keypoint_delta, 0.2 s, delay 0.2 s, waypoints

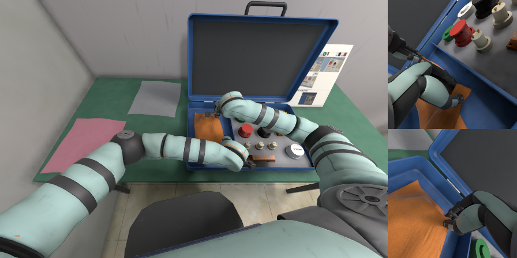R 125 495 393, 0 100 0, 0 0 100, 0, tips 13 33 103, 17 44 105, 4 43 104. L 147 528 229, 0 100 1, -15 1 -99, 12, tips 13 -26 103, 17 -51 105, 4 -52 104. Base. Head -12 49. Camera 1324, 3 85 53, 100 -3 0

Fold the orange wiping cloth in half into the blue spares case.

R500500499500500498500500507t501513495i500492496m500498499 L501503503501499512498500487t500495500i500504500m500503500 B500500500
